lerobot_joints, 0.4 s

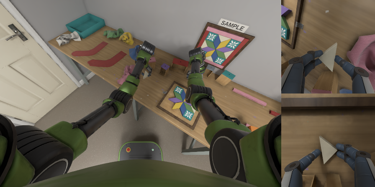R joints 14 46 48 -39 -104 -80, 664 -439 22, -1 0 -100, 51 86 0, 40, tips 0 -28 145, 12 28 146, -12 29 146. L joints -25 43 67 -24 -110 -86, 653 -44 95, -4 -31 -95, 23 92 -30, 28, tips 0 23 145, 12 -22 146, -12 -22 147. Torso joints 598. Base. Head 0 60. Camera 103 -2 747, 50 0 -87, 0 -100 0
{"right_j1.pos": 14.2, "right_j2.pos": 45.6, "right_j3.pos": 47.9, "right_j4.pos": -39.4, "right_j5.pos": -103.5, "right_j6.pos": -79.6, "right_grip.pos": 31, "right_thumb_x.pos": 0.0, "right_thumb_y.pos": -28.2, "right_thumb_z.pos": 144.7, "right_index_x.pos": 11.5, "right_index_y.pos": 28.1, "right_index_z.pos": 146.0, "right_middle_x.pos": -11.5, "right_middle_y.pos": 29.0, "right_middle_z.pos": 146.0, "left_j1.pos": -24.9, "left_j2.pos": 42.9, "left_j3.pos": 66.8, "left_j4.pos": -23.8, "left_j5.pos": -110.5, "left_j6.pos": -86.1, "left_grip.pos": 22, "left_thumb_x.pos": 0.0, "left_thumb_y.pos": 23.1, "left_thumb_z.pos": 144.9, "left_index_x.pos": 11.5, "left_index_y.pos": -21.8, "left_index_z.pos": 145.8, "left_middle_x.pos": -11.5, "left_middle_y.pos": -21.6, "left_middle_z.pos": 146.7, "t1.pos": 597.7, "forward.pos": 0.0, "left.pos": 0.0, "turn_left.pos": 0.0, "pan.pos": 0.0, "tilt.pos": 59.9}

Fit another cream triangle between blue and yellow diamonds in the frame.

{"right_j1.pos": 14.3, "right_j2.pos": 45.8, "right_j3.pos": 46.6, "right_j4.pos": -39.2, "right_j5.pos": -102.6, "right_j6.pos": -78.9, "right_grip.pos": 31, "right_thumb_x.pos": 0.0, "right_thumb_y.pos": -26.7, "right_thumb_z.pos": 145.1, "right_index_x.pos": 11.5, "right_index_y.pos": 25.6, "right_index_z.pos": 146.2, "right_middle_x.pos": -11.5, "right_middle_y.pos": 24.9, "right_middle_z.pos": 146.8, "left_j1.pos": -24.9, "left_j2.pos": 43.0, "left_j3.pos": 66.7, "left_j4.pos": -23.8, "left_j5.pos": -110.4, "left_j6.pos": -86.1, "left_grip.pos": 10, "left_thumb_x.pos": 0.0, "left_thumb_y.pos": 14.7, "left_thumb_z.pos": 142.6, "left_index_x.pos": 11.5, "left_index_y.pos": -13.9, "left_index_z.pos": 143.6, "left_middle_x.pos": -11.5, "left_middle_y.pos": -14.8, "left_middle_z.pos": 145.1, "t1.pos": 597.7, "forward.pos": 0.0, "left.pos": 0.0, "turn_left.pos": 0.0, "pan.pos": 0.2, "tilt.pos": 59.9}
